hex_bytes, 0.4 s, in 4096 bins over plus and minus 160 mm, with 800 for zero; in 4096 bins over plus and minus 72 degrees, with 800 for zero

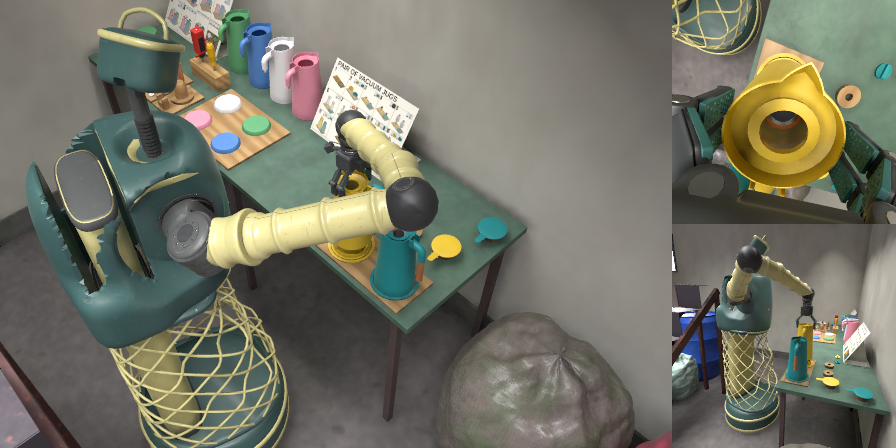R 26 1374 1373, 0 100 0, 69 0 73, 102. Base. Camera 1665, -1 75 66, 100 1 0

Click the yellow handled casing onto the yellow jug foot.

8027FA9608008008002DD800800800
